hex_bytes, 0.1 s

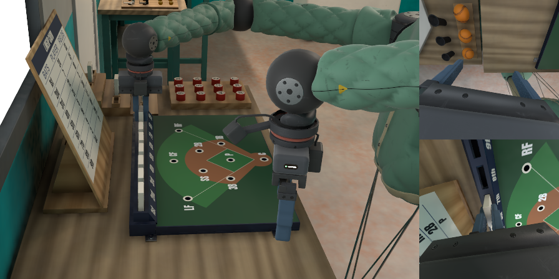R -159 624 1349, 0 100 0, 99 0 11, 11. L 131 476 710, 0 100 0, 13 0 99, 110. Base. Camera 1538, 2 45 89, 100 -4 0

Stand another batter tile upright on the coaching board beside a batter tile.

8027FF844800800800FF6800800800800800800000800800800
